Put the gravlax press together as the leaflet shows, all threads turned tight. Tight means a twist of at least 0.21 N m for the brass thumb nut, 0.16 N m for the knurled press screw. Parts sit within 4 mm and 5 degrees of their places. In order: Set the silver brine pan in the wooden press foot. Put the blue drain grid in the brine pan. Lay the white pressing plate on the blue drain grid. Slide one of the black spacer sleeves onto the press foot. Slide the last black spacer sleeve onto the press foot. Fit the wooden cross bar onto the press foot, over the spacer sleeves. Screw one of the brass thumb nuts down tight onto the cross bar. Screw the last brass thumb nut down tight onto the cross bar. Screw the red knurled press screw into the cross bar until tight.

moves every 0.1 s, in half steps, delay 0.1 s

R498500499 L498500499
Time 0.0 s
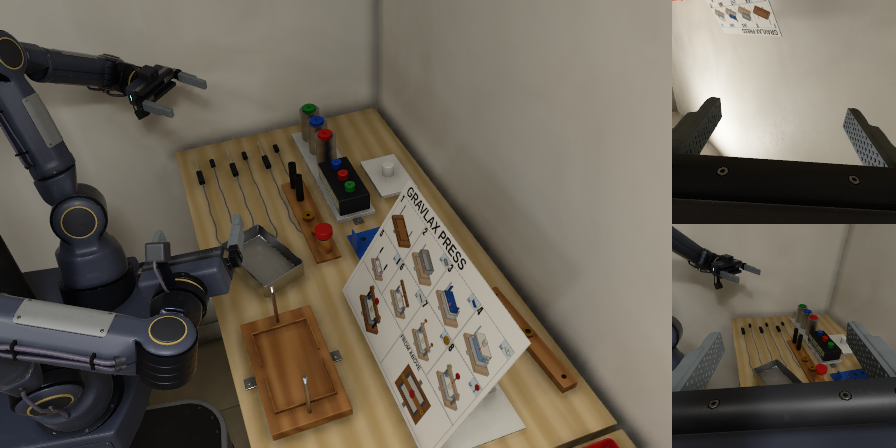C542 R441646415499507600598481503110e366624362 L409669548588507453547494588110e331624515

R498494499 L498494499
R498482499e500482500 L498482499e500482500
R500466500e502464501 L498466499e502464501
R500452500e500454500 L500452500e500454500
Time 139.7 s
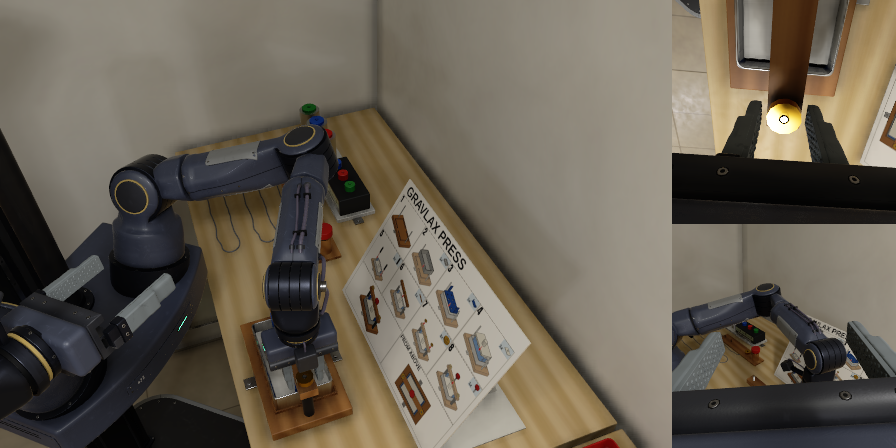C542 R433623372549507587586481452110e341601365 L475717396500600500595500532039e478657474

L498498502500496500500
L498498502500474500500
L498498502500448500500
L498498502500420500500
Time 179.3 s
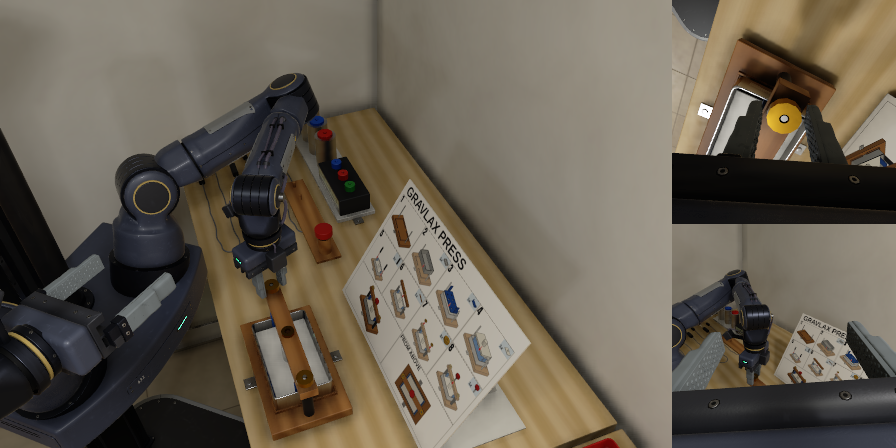C542 R433623372549507587586481452110e341601365 L457717448500600501569499572037e468659524

L498498500500394498500
L498498502500394498500e484462502
L498500502500394500500
L498500500500396500500e486466498
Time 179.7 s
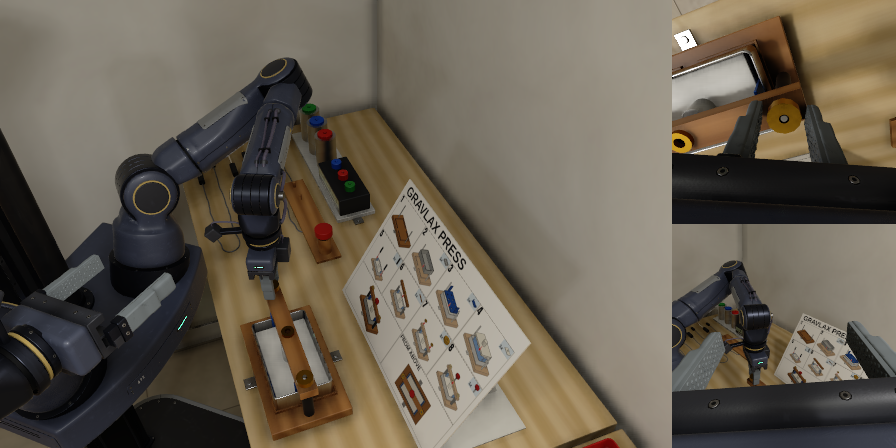C542 R433623372549507587586481452110e341601365 L457716448500600501508499600037e465650525

L498498500500396500500
L498498500500394500500e482460498
L498498500500394500500
L498500500500392500500e481462492
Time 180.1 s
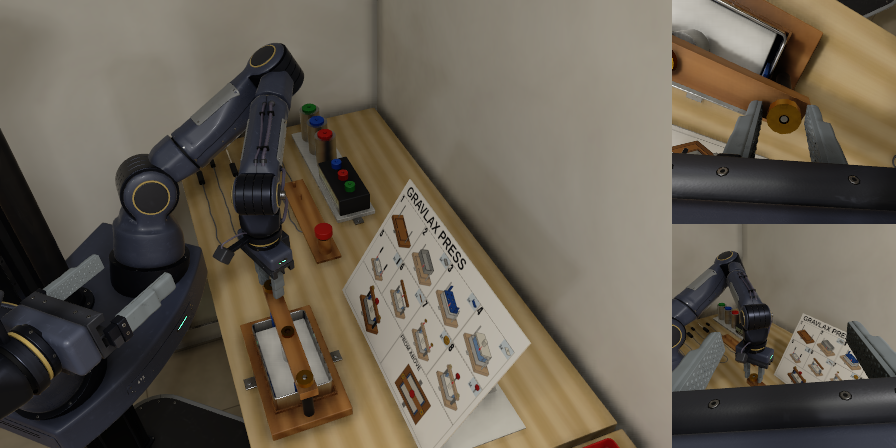C542 R433623372549507587586481452110e341601365 L457717448499600500429499570037e462642524

L498498500500394500500
L498498502500394500500e479464490
L498498502500394500500
L498500500500394500500e480464486
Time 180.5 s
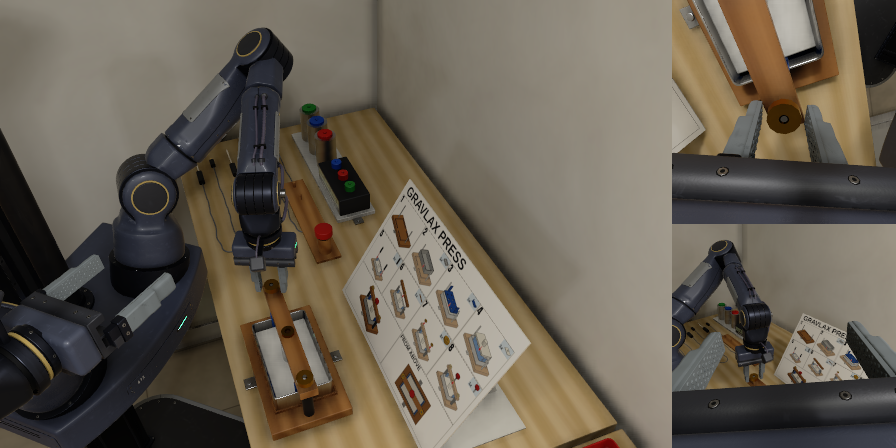C542 R433623372549507587586481452110e341601364 L457716448499600500400500509037e457634522

L498498500500396500500
L498498500500396500500e478466484
L498498500500394500500
L498500500500394500500e478470482
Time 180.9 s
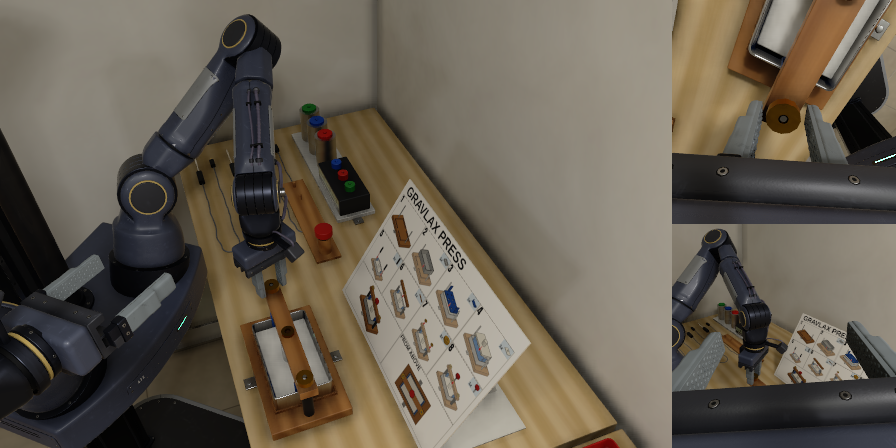C542 R433623372549507587586481452110e342601364 L457716447500600499429499429037e452626519

L498500502500394500500
L498500502500392500500e480472482
L498498500500394500500
L498498500500394500500
